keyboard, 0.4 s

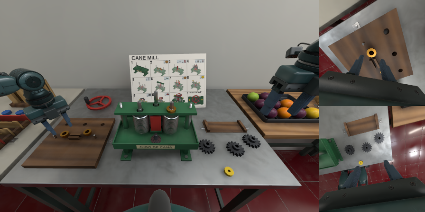R 338 222 267, 0 100 0, 100 0 0, 68. L -394 374 340, 1 100 -1, 64 0 77, 47. Base. Head 0 38. Camera 433, 0 61 79, 100 0 0

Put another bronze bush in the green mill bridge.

L> a10 f12 q1
